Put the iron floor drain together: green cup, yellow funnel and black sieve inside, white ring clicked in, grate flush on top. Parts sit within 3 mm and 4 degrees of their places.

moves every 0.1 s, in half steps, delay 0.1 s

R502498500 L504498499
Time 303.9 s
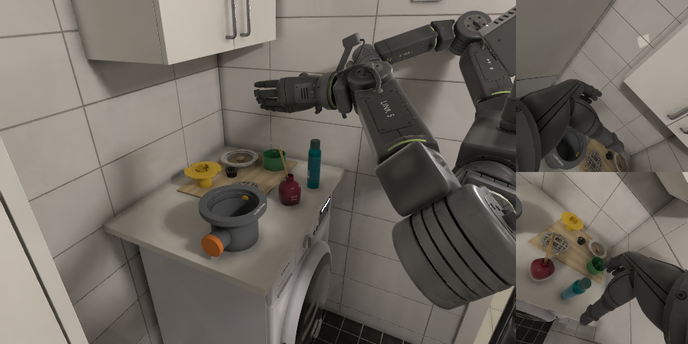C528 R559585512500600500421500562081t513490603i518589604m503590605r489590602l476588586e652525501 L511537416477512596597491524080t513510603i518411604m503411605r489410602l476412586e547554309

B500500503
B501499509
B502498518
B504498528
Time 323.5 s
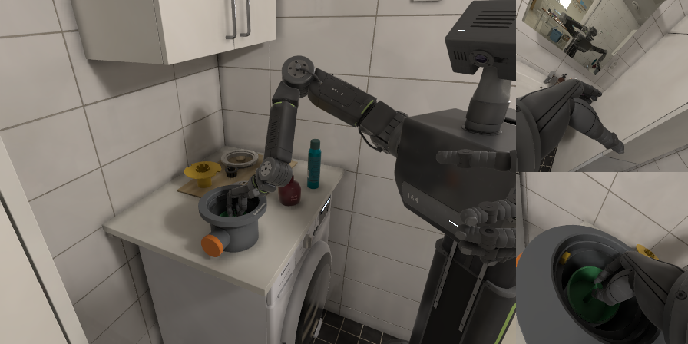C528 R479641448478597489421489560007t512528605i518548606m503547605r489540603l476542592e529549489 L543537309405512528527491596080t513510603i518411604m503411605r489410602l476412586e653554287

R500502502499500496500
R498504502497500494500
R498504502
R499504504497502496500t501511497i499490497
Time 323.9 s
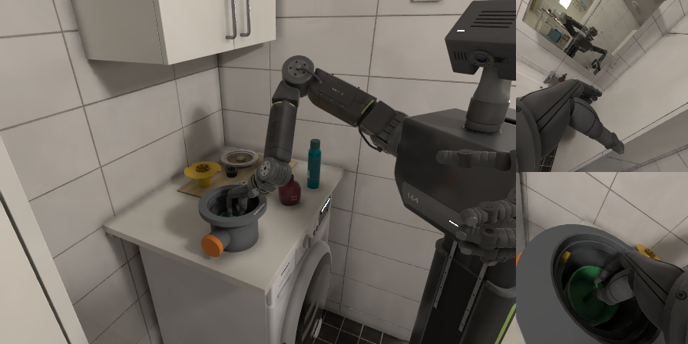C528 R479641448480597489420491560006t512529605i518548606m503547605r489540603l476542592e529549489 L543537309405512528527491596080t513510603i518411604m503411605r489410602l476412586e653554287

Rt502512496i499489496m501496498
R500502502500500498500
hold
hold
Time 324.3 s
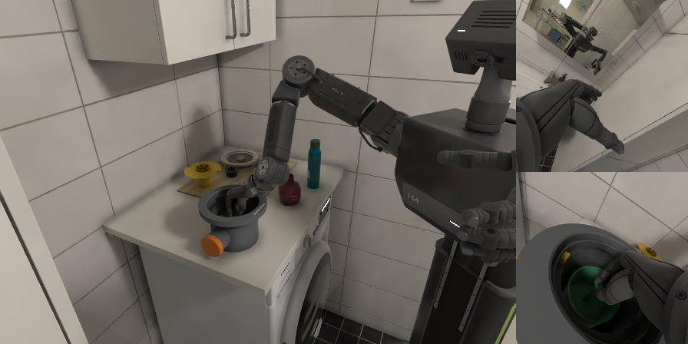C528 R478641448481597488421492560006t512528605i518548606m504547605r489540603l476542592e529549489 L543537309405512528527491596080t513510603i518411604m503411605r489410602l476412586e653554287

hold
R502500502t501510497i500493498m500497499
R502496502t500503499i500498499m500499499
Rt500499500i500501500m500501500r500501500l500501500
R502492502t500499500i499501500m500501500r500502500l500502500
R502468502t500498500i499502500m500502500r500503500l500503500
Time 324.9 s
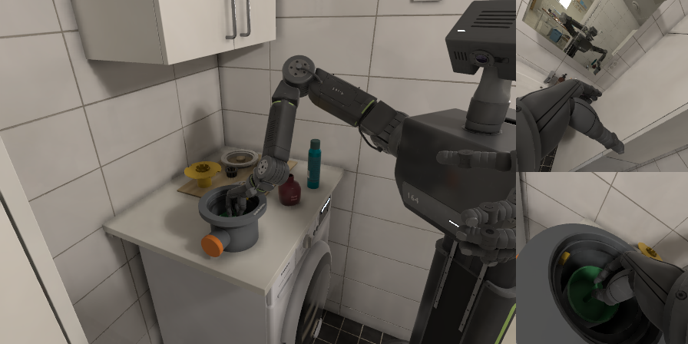C528 R478641449482598488420493560008t512527605i518549606m504548605r489540603l476542592e529549490 L543537309405512528527491596080t513510603i518411604m503411605r489410602l476412586e653554287

R502440502t500498500i500502500m500503500r500503500l500503500
R501406504t500495500i500506499m500506500r500507500l500507500
R497390510t500491500i500512499m500511500r500518501l500515500
R483400541504496499500t501486500i500515499m500515500r500520500l500518500
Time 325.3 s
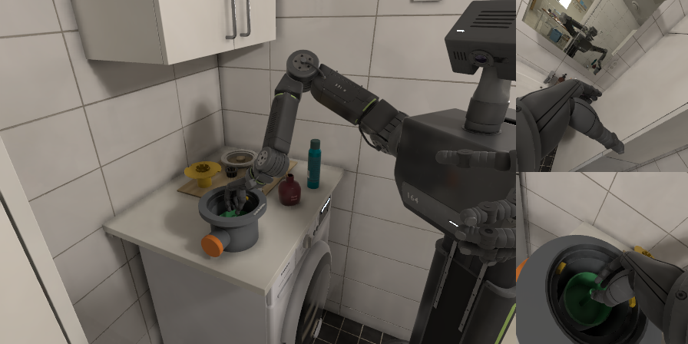C528 R478633449482598488420493560014t512524605i518551606m504551605r489544602l476546592e533545492 L543537309405512528527491596080t513510603i518411604m503411605r489410602l476412586e653554287

R468428575510490497500t501484500i500517500m500517500r500520500l499520500
R456458597516480496500t500482500i500517500m500518500r500519499l499520499
R453478603524472495500t500482500i500518500m500518500r500517500l500517497
R457490599528466496500t500482498i500515500m500518500r500518499l501514495
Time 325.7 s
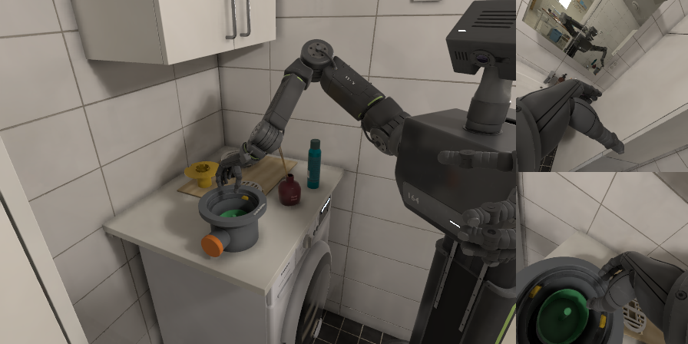C528 R474619458484598491417492555050t513507605i517571606m504570605r489568603l475570593e543540499 L543537309405512528527491596080t513510603i518411604m503411605r489410602l476412586e653554287

R460498590530464496500i500511499m500514500r500516499l502510495
R465502583530464496500i500507498
R468504577529464494500
R470504575531464494500l499506497
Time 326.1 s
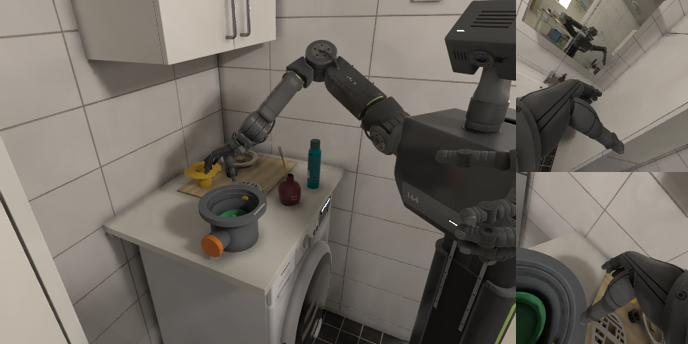C528 R467619474487599503407487536081t513491603i518588605m503589606r489588602l477582589e547541504 L543537310405512528527491596080t513510603i518411604m503411605r489410602l476412586e653554287

R469506573531464494500
R469508571530466496500
R471508568530464496500
R471510570530464496500
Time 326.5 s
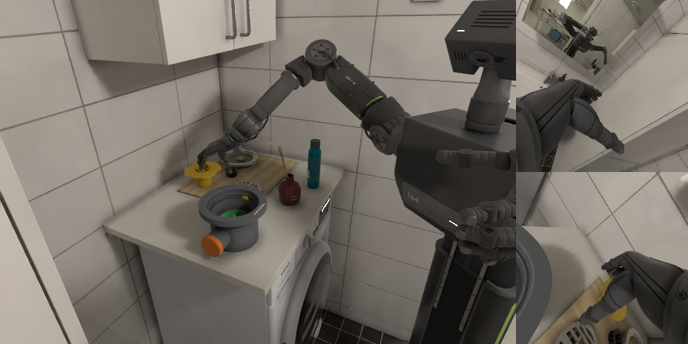C528 R461620487489598518402487513081t513490603i517586605m503589606r489590602l477588586e548541504 L543537310405512528527491596080t513510603i518411604m503411605r489410602l476412586e653554287

R471510570529464494500
R469514573529466494500
R468514575529464494500
R466520581530464496500
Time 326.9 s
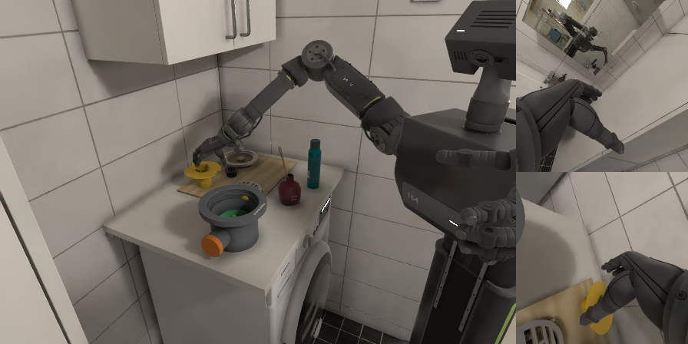C528 R456622500487594532401490490081t513490603i517586605m503590606r489590602l476588586e545541501 L543537310405512528527491596080t513510603i518411604m503411605r489410602l476412586e653554287

R463522588530464496500
R460530596528468496500
R457534601524472497500
R461536586518480498500
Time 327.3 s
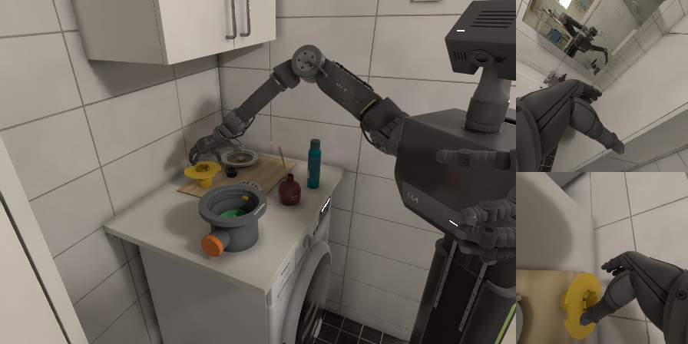C528 R449626515482588544405496469081t513490603i517586605m503590606r489590602l476588586e537542494 L543537310405512528527491596080t513510603i518411604m503411605r489410602l476412586e653554287

R469534567510488499500
R483522541
R495512521
hold
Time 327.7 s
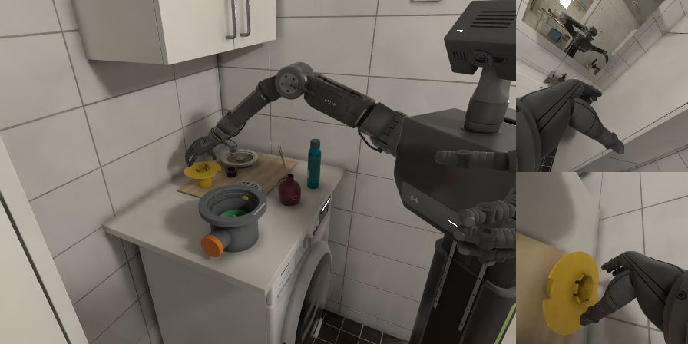C528 R443632527480585549408501460081t513490603i517586605m503590606r489590602l476588586e527552487 L542537310405513528527491596080t513510603i518411604m503411605r489410602l476412586e653554287

R502498502
hold
hold
hold
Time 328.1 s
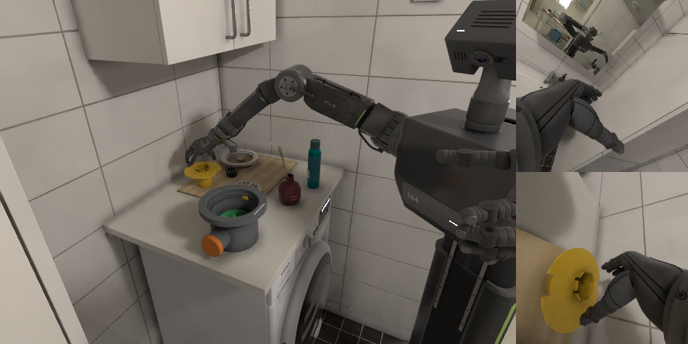C528 R443633528479585549408500460081t513490603i517586605m503590606r489590602l476588586e526553488 L543537310405512528527491596080t513510603i518411604m503411605r489410602l476412586e653554287

Ri499503499m500493500r500498501
Ri498503499m500470494r500483500l501491504
Ri496502499m501452476r501453486l503466504
Ri496501499m502457462r502448465l506447487
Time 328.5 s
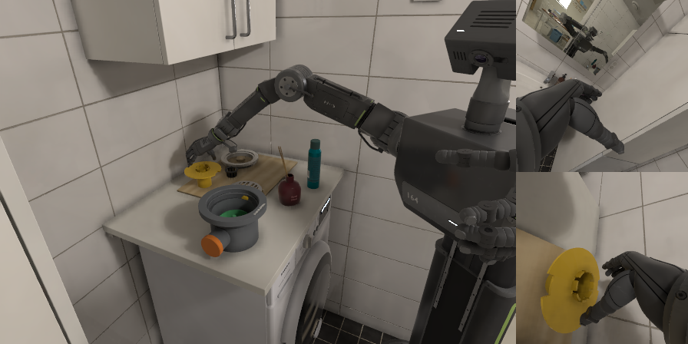C528 R443633528479585549408500460077t513490603i516589604m503571603r489579603l477583588e526553488 L543537310405512528527491596080t513510603i518411604m503411605r489410602l476412586e653554287

Rm502476467r502464458l505455464
Rr501487469l503477463
Rm500498494r501498487l500497475
Rm500499495l500500493
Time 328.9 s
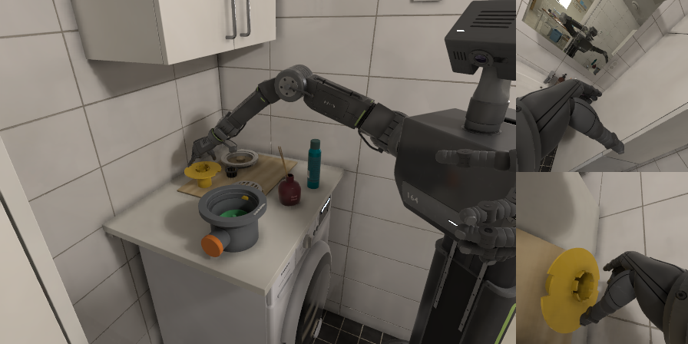C528 R443633528479585549408500460059t513489603i513586605m505537567r491533561l482532556e526553488 L543537310405512528527491596080t513510603i518411604m503411605r489410602l476412586e653554287

Rm500500496r500500498l501500498
Rr500501496l501500498
Rl500501498
Rr500500498
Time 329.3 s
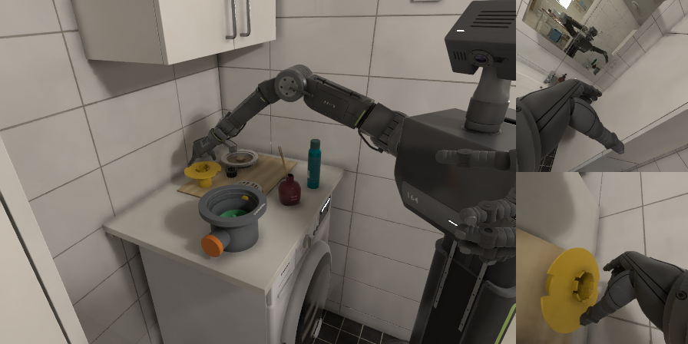C528 R443633528479585549408500460059t513490603i513586605m505537563r492534557l483532551e526553488 L543537310405512528527491596080t513510603i518411604m503411605r489410602l476412586e653554287

hold
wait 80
R502502500t500502501i500499501
R504516497500502500500t500511501i500494501
R503532496t500517501i500488501
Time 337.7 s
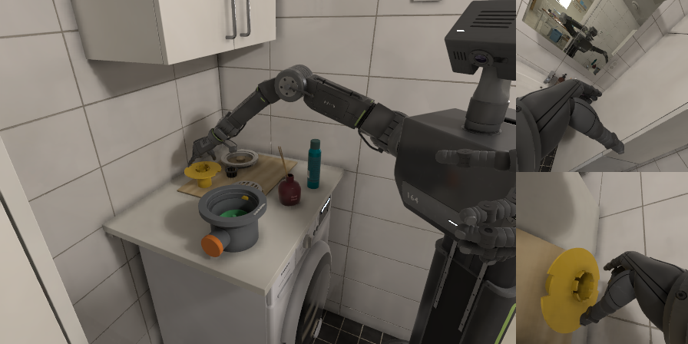C528 R443633528479585549408500460060t513490603i513588604m505537563r492534556l482533550e526553488 L543537310405512528527491596080t513510603i518411604m503411605r489410602l476412586e653554287

R506538497i500487501
R504532497t500511500i500488500
R504518499i500490500
R502508500i500501500
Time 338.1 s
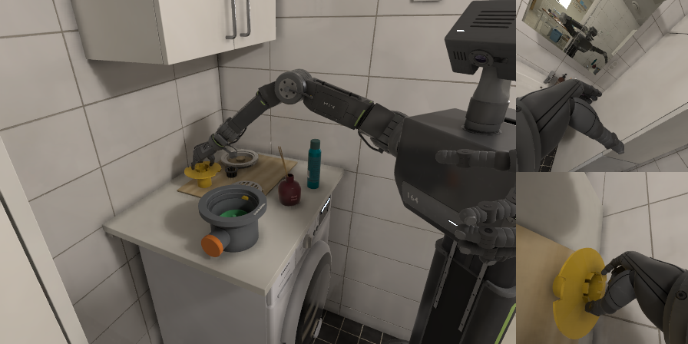C528 R443638528480585549408501461036t512506604i513573606m505537563r492534556l482533550e527556490 L543537310405512528527491596080t513510603i518411604m503411605r489410602l476412586e653554287

R502502500500500502500t501511499i501495500m500500498r500500498l500500499
R502502500t501513499i501493500m500500497l500500498
Rt501513499i501489500r500500497
Rt502513499i501486499m500500497l501500498
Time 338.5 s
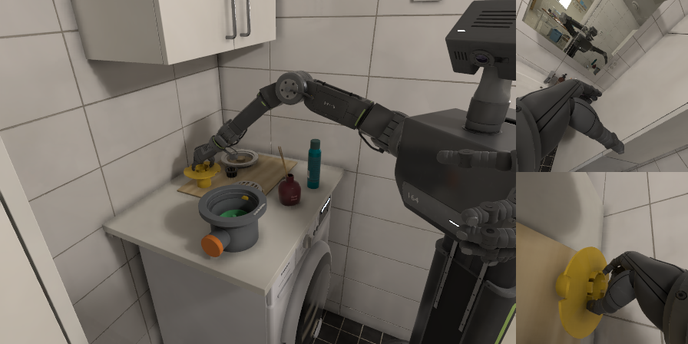C528 R443639528479585549408500461033t512509604i512573605m505537561r492533555l482533549e527557492 L543537309405512528527491596080t513510603i518411604m503411605r489410602l476412586e653554287

Rt502514499i501484499m500500497r500500498l501501498
R502498500t503516499i502483499r500500498
R505484495t503518498i502482499m500500497r500500498l500500498
R510466487t503519497i502481498r500500498l500500498
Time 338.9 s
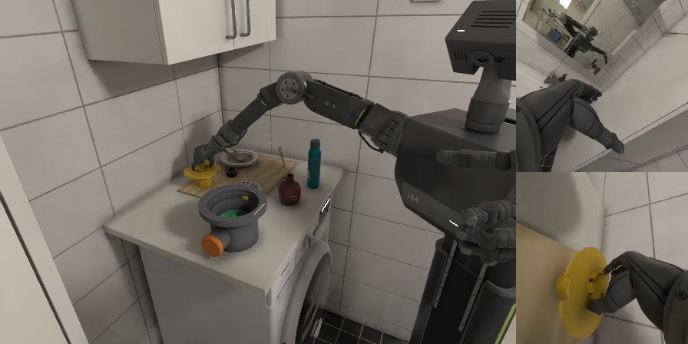C528 R443639527479585549408500461033t511509604i512573605m505537558r492533552l482534547e527557492 L543537310405512528527491596080t513510603i518411604m503411605r489410602l476412586e653554287

R521442461500492500500
R534428437500484500500t501519497i501481498m500500498r500500498l500500498
R542422420500472500500
R545428415498462500500
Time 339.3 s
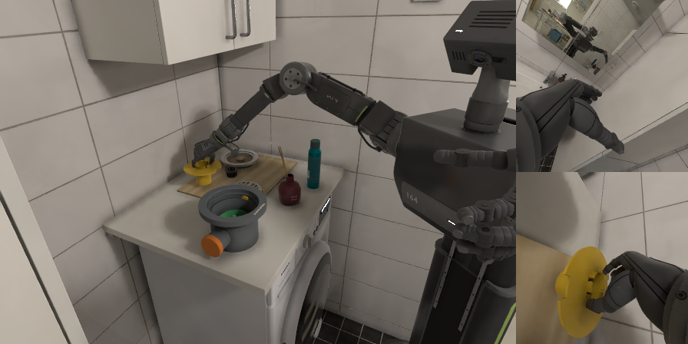C528 R445632523477585548409500458032t513510604i513572605m505537555r492533550l482534545e532549493 L542537310405512528527491596080t513510603i518411604m503411605r489410602l476412586e653554287

R544436419500454500500t500519497m500501498r500501499l500501499
R541446426500452498500e542446496
R537452430500450498500e538458501
R538456434500450498500
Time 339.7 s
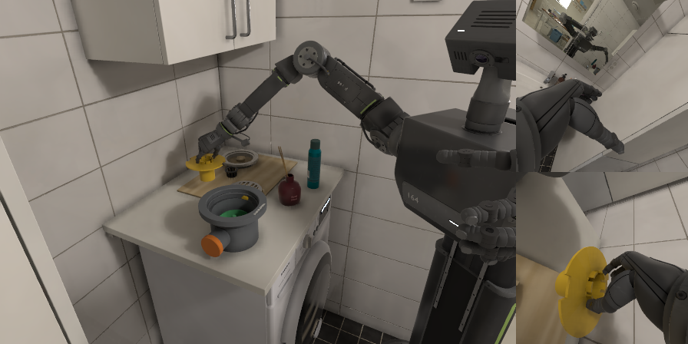C528 R452621509466584542422500438033t513510604i513572605m505538553r492534549l482534543e541538494 L543537310405512528527491596080t513510603i518411604m503411605r489410602l476412586e653554287

R536458437500450498500r500501499
R534460439500450500500
R532462441498450500500
R532464441498450500500e520484501
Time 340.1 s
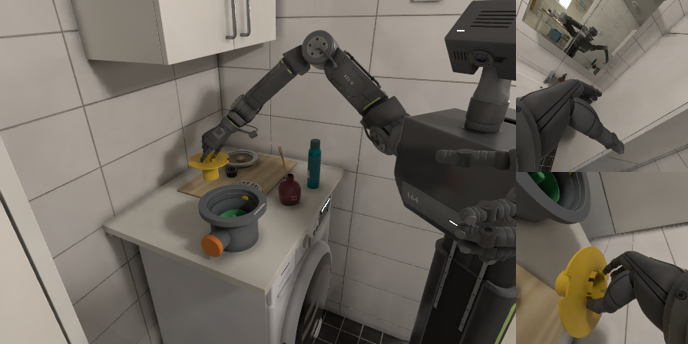C528 R457614498456584531442500418033t513510604i513572605m505538553r492535548l482535543e546532494 L543537310405512528527491596080t513510603i518411604m503411605r489410602l476412586e653554287

R532466441500450498500e518486502
R532466441500450498500r499501499e514486498
R532468441500450498500
R532468439500450500500
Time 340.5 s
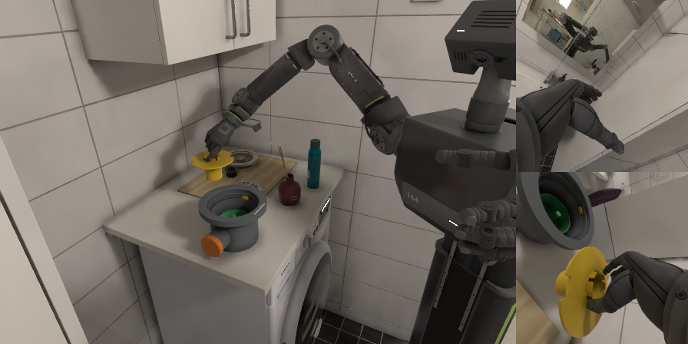C528 R461608487449584517468500405033t513510604i513572605m505538553r492535547l482535543e550529494 L543537310405512528527491596080t513510603i518411604m503411605r489410602l476412586e653554287

R534470437500450500500
R534470435500450500500
R535472431500450498500
R537474426500450498500
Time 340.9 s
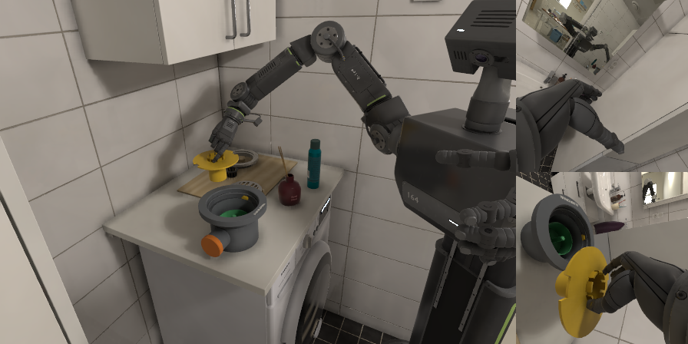C528 R466604476446584502496500400033t513510604i513572605m505538553r491536547l482535543e551527493 L543537310405512528527491596080t513510603i518411604m503411605r489410602l476412586e653554287

R541478418500450498500e501496494
R545486411500452500500e500500498
R546512405498458500500
R544542407498468500500
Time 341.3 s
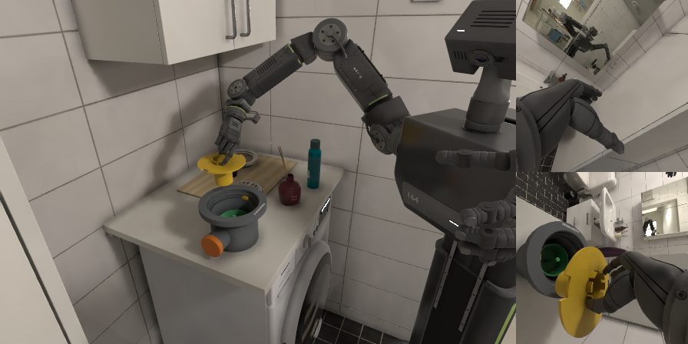C528 R473600462448585488524501403033t513510604i513572605m505538553r491536547l482535543e551526491 L543537310405512528527491596080t513510603i518411604m503411605r489410602l476412586e653554287

R535580431498480500500
R523604459
R512604482
R505584495
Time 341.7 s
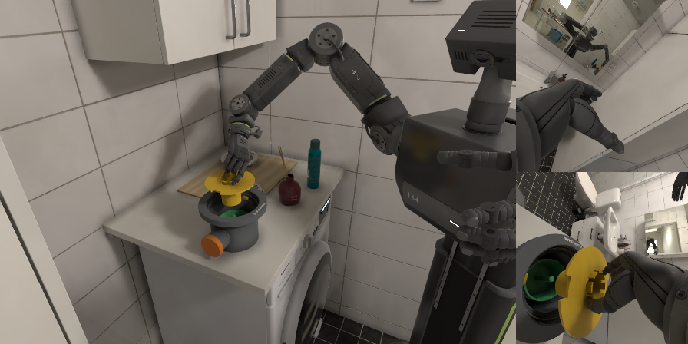C528 R478611449450584480538500408033t513510604i513572605m505538553r491536547l482535543e547530492 L543537309405512528527491596080t513510603i518411604m503411605r489410602l476412586e653554287

R504552501
R504524501500500500500
hold
hold
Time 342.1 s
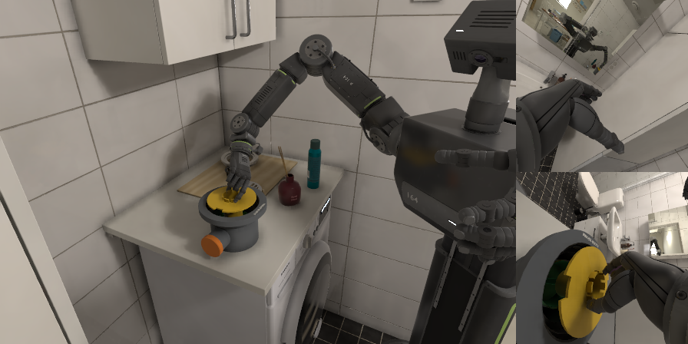C528 R479622449451584479539500408033t513510604i513572605m505538553r491536547l482535543e543536495 L543537310405512528527491596080t513510603i518411604m503411605r489410602l476412586e653554287

hold
hold
R501516504
R501532506498500502500
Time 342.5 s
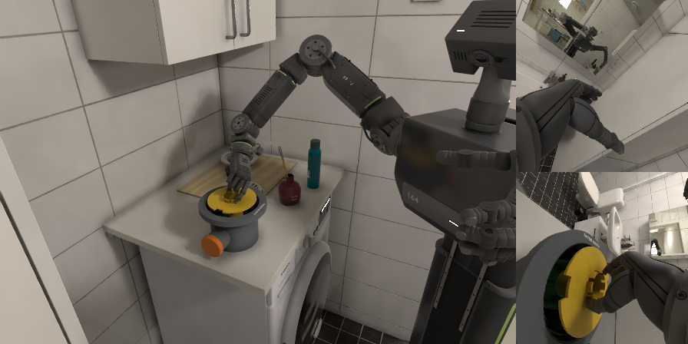C528 R479622449451585479539500408033t513510604i513572605m505538553r491536547l482535543e543536495 L543537310405512528527491596080t513510603i518411604m503411605r489410602l476412586e653554287

R501538506
R501532506
R504520503
R508510503
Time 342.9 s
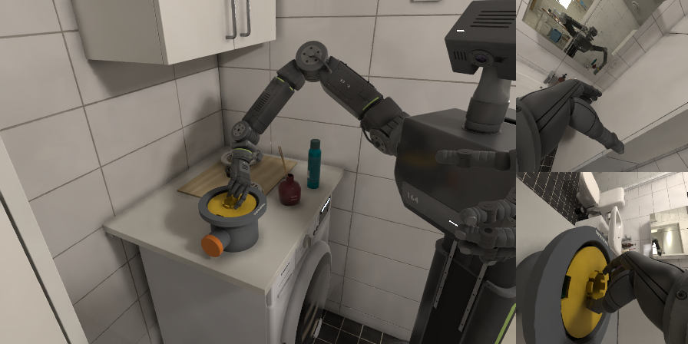C528 R478628449450584479539500408033t513510604i513572605m505538553r491536547l482535543e541540497 L543537310405512528527491596080t513510603i518411604m503411605r489410602l476412586e653554287

R508508503
R504510501
R500514500
R500514500
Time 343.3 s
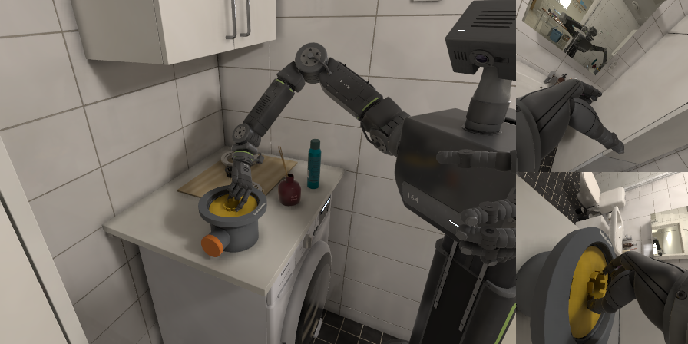C528 R479630450450584479539500408033t512510604i513572605m505538553r491536547l482535543e541542498 L543537309405512528527491596080t513510603i518411604m503411605r489410602l476412586e653554287

R500510500
R502508500
hold
hold
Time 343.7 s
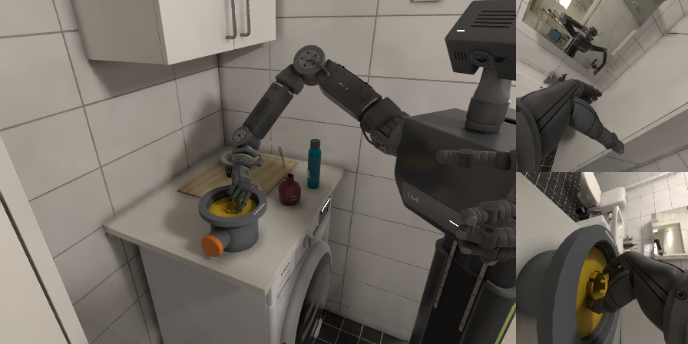C528 R479632450450584479539500408033t512510604i513572605m505538553r491536547l482535543e540543498 L543537310405512528527491596080t513510603i518411604m503411605r489410602l476412586e653554287

hold
R502498500t501510499i501491500
R502494500t501500500i501500500
R502486500t500499500i500501500
R502478502t500499500i500501500
R502464502t499498500i499502500
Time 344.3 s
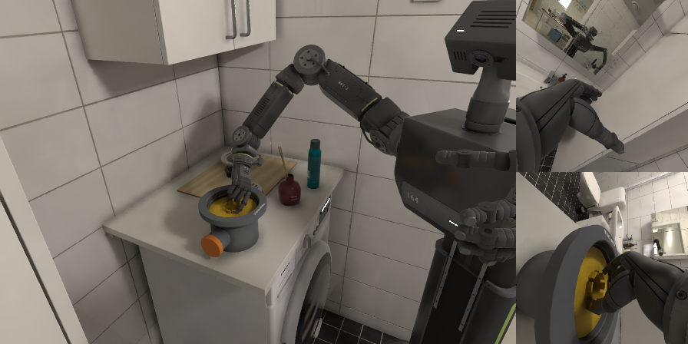C528 R479631449450584479539500408036t512508604i513574605m505538553r491536547l482535543e540543498 L543537310405512528527491596080t513510603i518411604m503411605r489410602l476412586e653554287

R502456502t500498500i500503500
R502464500t500491500i500507500m500499504r500498502l500499503
Ri500505500m500498506r500498505
Ri500502500m500499506r500499504l501498503
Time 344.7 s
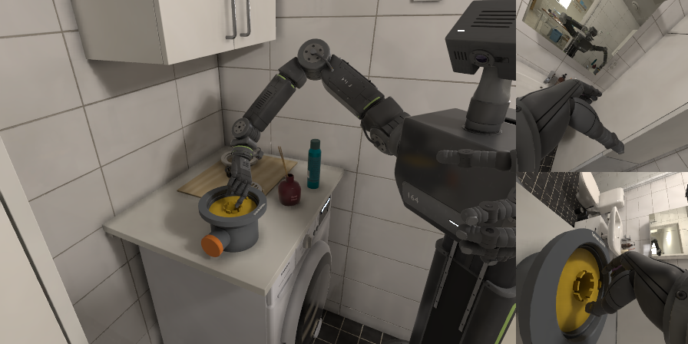C528 R479625449450584479539500408043t512503605i513579605m505537554r491535548l482534544e542539497 L543537310405512528527491596080t513510603i518411604m503411605r489410602l476412586e653554287

Rm500500505l501499504
Rm500501504r500500502
Rl500500503
R502492514t500506500i500495500m500500502r500500504l500500502
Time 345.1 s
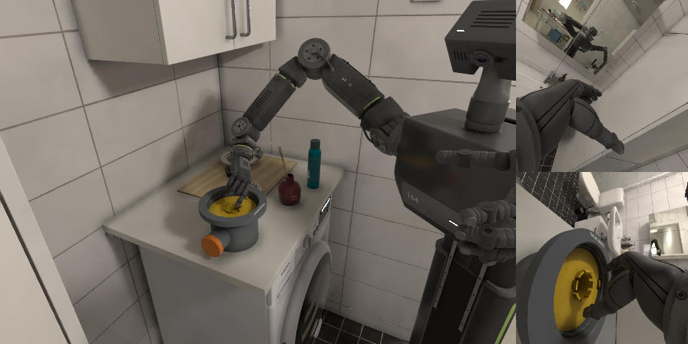C528 R479625449450584479539500408047t512498604i513580605m505537561r491534552l482533548e542539497 L543537310405512528527491596080t513510603i518411604m503411605r489410602l476412586e653554287

R499480538t500512500i500490500e512488500
R496474573500508500500t500512500i500489500
R492474606500518502500t500511500i500489500
R490482624500530502500t500510500i500489500
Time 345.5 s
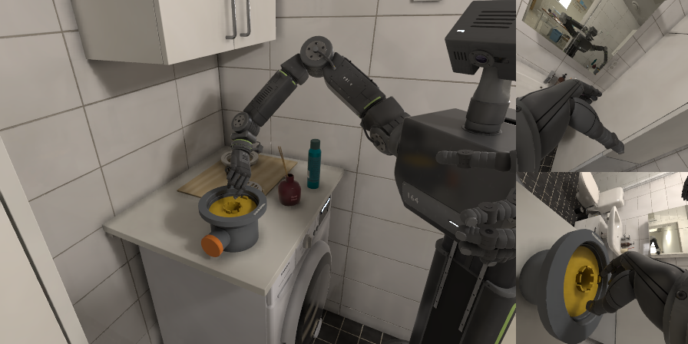C528 R478622457449584480537500407031t512509604i513570606m505536562r491534555l482533550e544537498 L543537309405512528527491596080t513510603i518411604m503411605r489410602l476412586e653554287

R490490633500540502500t500509500i500495500
R489496629502546502500t501502500i500495500
R490502620502550502500t501502500i501493499r500500499
R491504612502552502500i500497500r501500500
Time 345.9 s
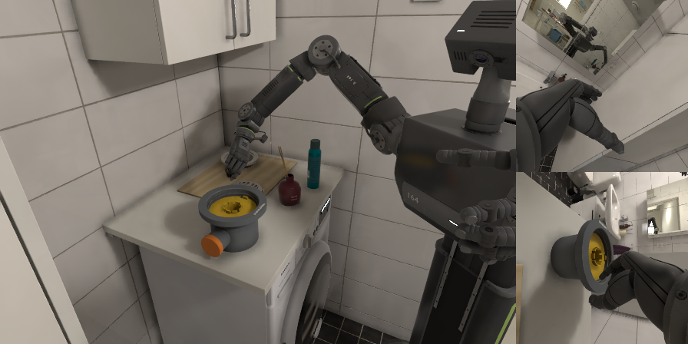C528 R476620479445583491515500401019t512517604i513562606m505536562r491534556l482533550e551537504 L543537310405512528527491596080t513510603i518411604m503411605r489410602l476412586e653554287

R492506606502552502500t500503499i500496499
R491508602502552502500t501511498i501491498m500500498r500500498l501500498
R491510600503550504500t500501500i500501500m500500501r499500500l501500500
R491512600501550504500m500500501
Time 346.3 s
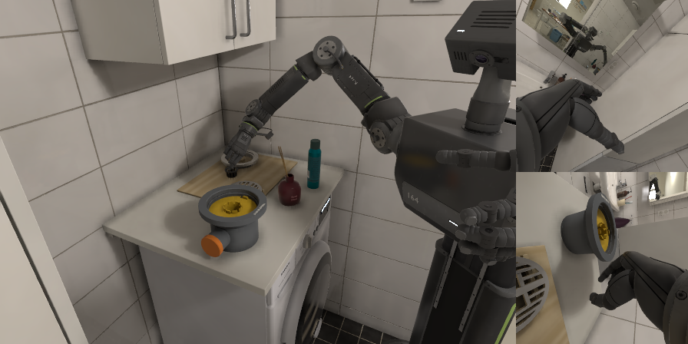C528 R474622497445583508486500401010t513523603i514554604m505536561r492534554l482533549e556538508 L543537310405512528527491596080t513510603i518411604m503411605r489410602l476412586e653554287

R491516600501550504500i499506501m500500501r500500501l500500501
R491520600502552502500
R491524602502552502500
R490528606502552502500
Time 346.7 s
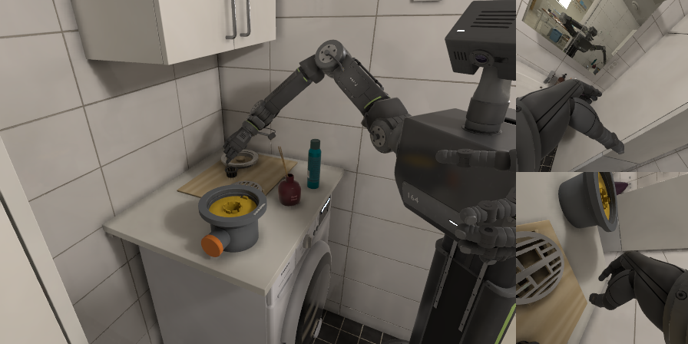C528 R472625515448582524458500409016t513519604i513559605m505536562r492534555l482533550e559541511 L543537310405512528527491596080t513510603i518411604m503411605r489410602l476412586e653554287

R489536612503550504500
R489550616503548504500
R489566614502542502500
R491578598500532502500
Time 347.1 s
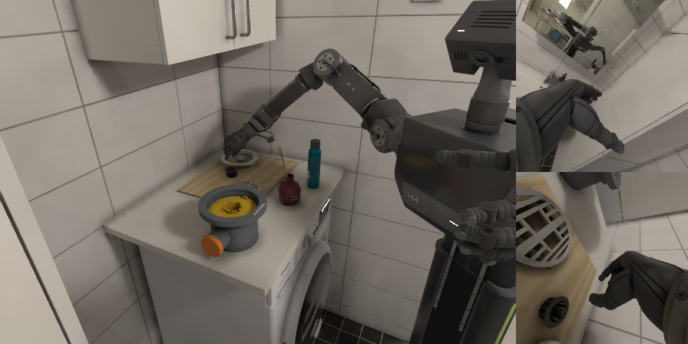C528 R470631534456581539434500425016t513519604i513559605m505536562r492534555l482533550e558548515 L543537310405512528527491596080t513510603i518411604m503411605r489410602l476412586e653554287

R493580572
R498564543
R501538520
hold
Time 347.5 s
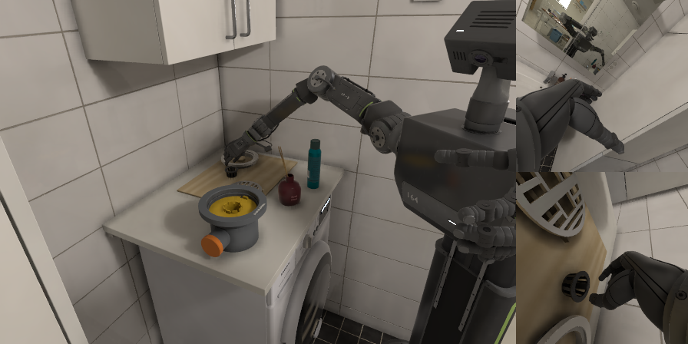C528 R469644546460581543427499432016t513519604i513559605m505536562r492534555l482533550e555561519 L542537310405513528527491596080t513510603i518411604m503411605r489410602l476412586e653554287

hold
hold
hold
hold
hold
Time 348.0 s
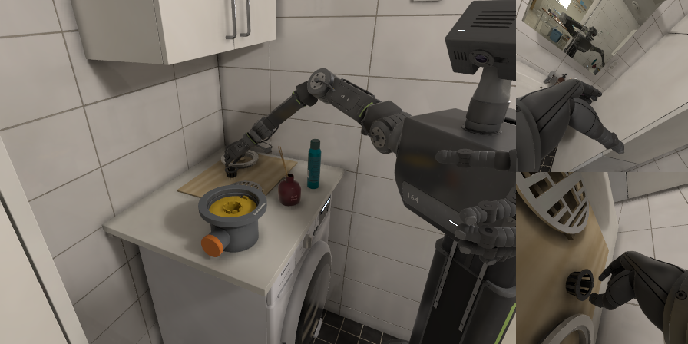C528 R469645546460581543427500432016t513519604i513559605m505536562r492534555l482533550e555564519 L543537310405512528527491596080t513510603i518411604m503411605r489410602l476412586e653554287

R502496498
hold
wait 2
R506506497t500503500i500498500
R507516495t500505500i500496500
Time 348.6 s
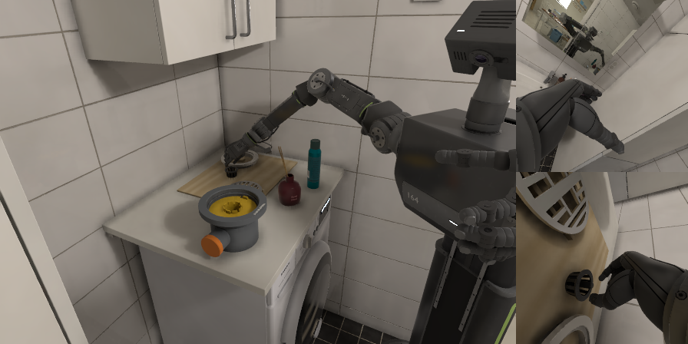C528 R469645546460581543427500432016t513519604i513559605m505536562r492534555l482533550e555563519 L543537310405512528527491596080t513510603i518411604m503411605r489410602l476412586e653554287

R507520495t500505500i500496500
R505520495t500505500i500496500
R504512497t500504500i500496500
R502506500502500500500i500496500
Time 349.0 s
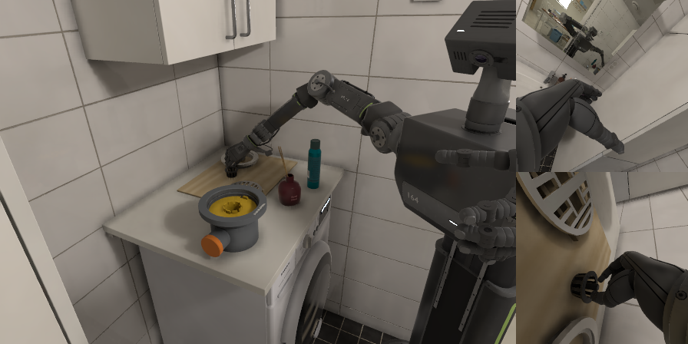C528 R469648545460581543427500432009t513524604i513555605m505536562r492534555l482533550e556566520 L543537310405512528527491596080t513510603i518411604m503411605r489410602l476412586e653554287

Rt500504500i500495500
Rt499504500i500495500
Rt500504500i501495500
Rt500501500i500498500
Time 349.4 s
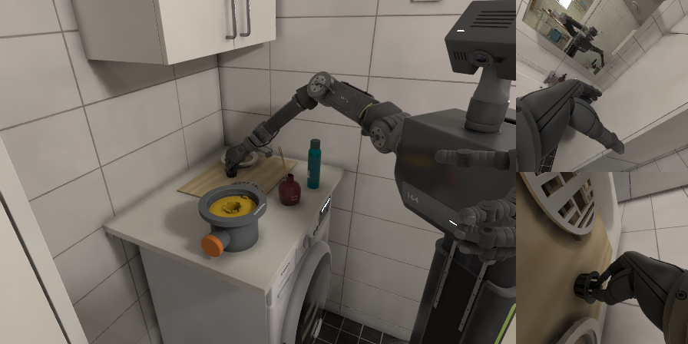C528 R469649545460581544427500432003t513528605i513551606m505536562r492534555l482533550e556566520 L543537310405512528527491596080t513510603i518411604m503411605r489410602l476412586e653554287

Rt501505498i501495498m500500499
R502494500t501510496i501491496m500500498r500500498l500500498
R504478499t501512496i502489496m500500497l501500498
R503458496r500500497
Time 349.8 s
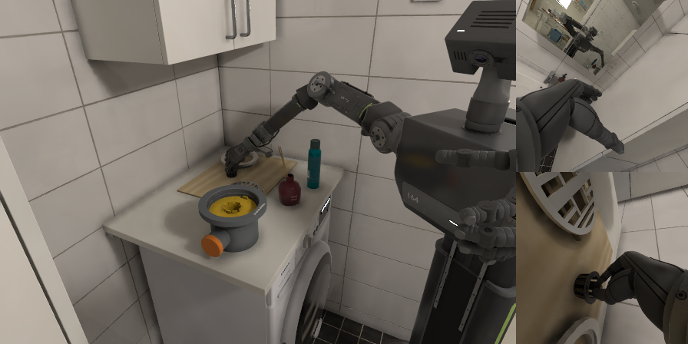C528 R469649545460581544427500432001t513529604i513549605m505536562r492534555l482533550e556566520 L543537310405512528527491596080t513510603i518411604m503411605r489410602l476412586e653554287

R504426485i502489496m500500497l501500498
R506402473500502500500r500500498
R507388451500504500500m500500497r500500498l500500498
R509386432498508500500
